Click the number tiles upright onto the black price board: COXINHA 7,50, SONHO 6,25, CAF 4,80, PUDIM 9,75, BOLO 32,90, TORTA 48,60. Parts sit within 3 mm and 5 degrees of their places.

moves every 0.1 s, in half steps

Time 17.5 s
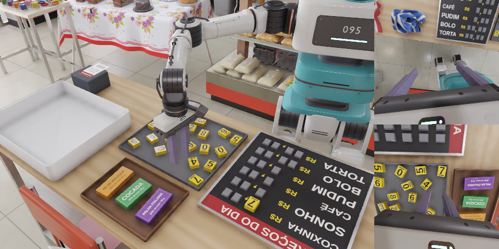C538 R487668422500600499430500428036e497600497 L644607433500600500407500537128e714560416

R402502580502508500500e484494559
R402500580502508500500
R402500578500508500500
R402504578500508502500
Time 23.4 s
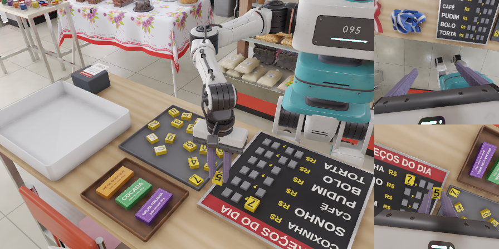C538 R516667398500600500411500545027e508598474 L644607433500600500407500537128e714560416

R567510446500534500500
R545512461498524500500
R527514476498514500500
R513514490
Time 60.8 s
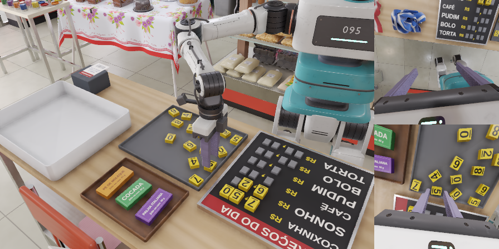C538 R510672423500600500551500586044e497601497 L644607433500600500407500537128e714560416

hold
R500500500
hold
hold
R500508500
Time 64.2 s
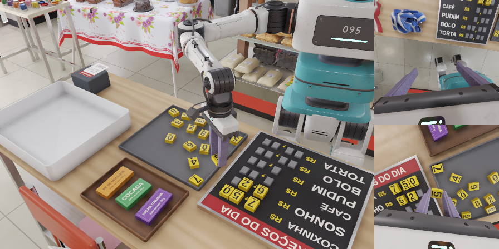C538 R516667417500600500454500589035e499599491 L644607433500600500407500537128e714560416

R516500484500422500500
R516498484500422500500
R516500486500422500500
R516502486500422500500
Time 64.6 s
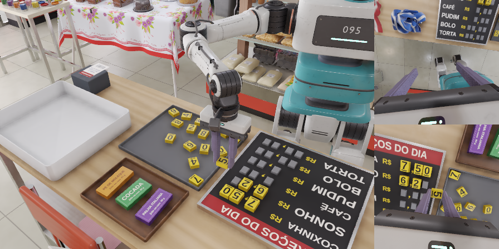C538 R519667414500600500412500547035e501599487 L644607433500600500407500537128e714560416

R516500484500420500500e508496483
R516500484500420500500e510494483
R516500484500422500500e510498483
R516500484500422500500e510500483
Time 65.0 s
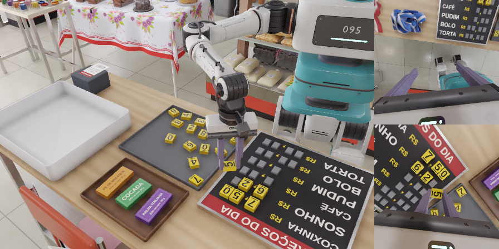C538 R523667410500600500401500488035e503598483 L644607433500600500407500537128e714560416

R516502484498422500500e510502483
R514504486498422500500e508502485
R514506486500430500500e510502484
R513508488500440500500e508502487
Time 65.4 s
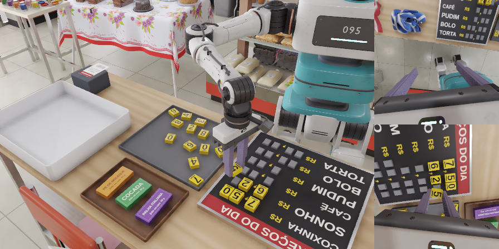C538 R526668407500600500423500436035e505599479 L644607433500600500407500537128e714560416

R509512493500458500500
R505514495498474500500
R501514496498488500500
R500512500
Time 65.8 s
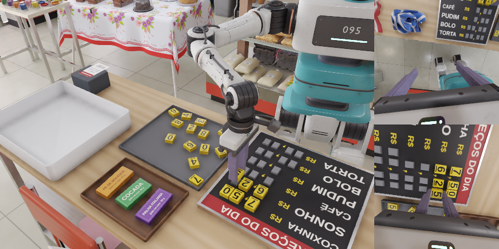C538 R528671405500600500440500420035e506600478 L644607433500600500407500537128e714560416

R500508500
hold
hold
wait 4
R498508500
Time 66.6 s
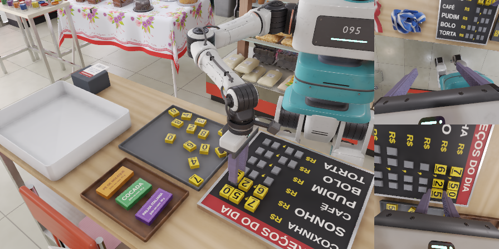C538 R528672405500600500440500420035e506601478 L644607433500600500407500537128e714560416

R498516500
R498518500
R500516498
R500516500
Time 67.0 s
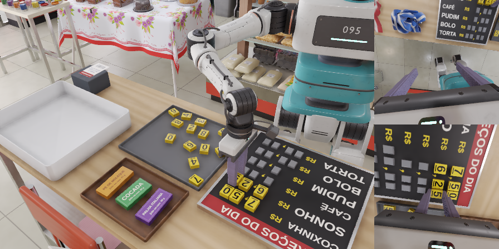C538 R527675405500600500440500420035e506602478 L644607433500600500407500537128e714560416

R500518500
R500520500
R500528500
R500534502502500500500
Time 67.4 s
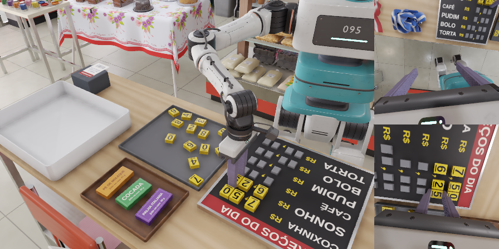C538 R527676405500600499440500420035e506603477 L644607434500600500407500537128e714560416

R500538500
R500540500
R500538500
R500526500
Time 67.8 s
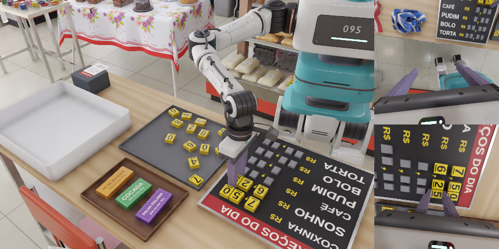C538 R527676405500600500440500420035e507603477 L644607434500600500407500537128e714560416

R500514500
R500504500
R500498500
R500496500
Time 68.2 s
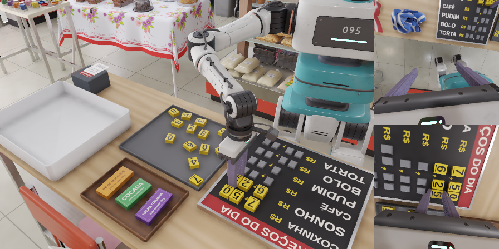C538 R527676405500600500440500420035e506603478 L644607433500600500407500537128e714560416

hold
hold
R500498500500500500510
R500500500500500500506
hold
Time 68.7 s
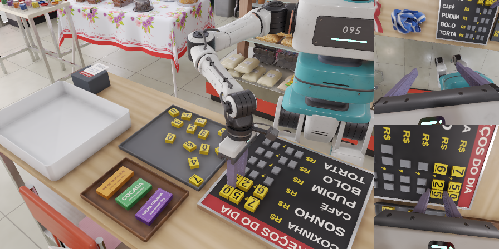C538 R527676405500600500440500420045e506603478 L644607433500600500407500537128e714560416

hold
hold
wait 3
R500492500
R500482500
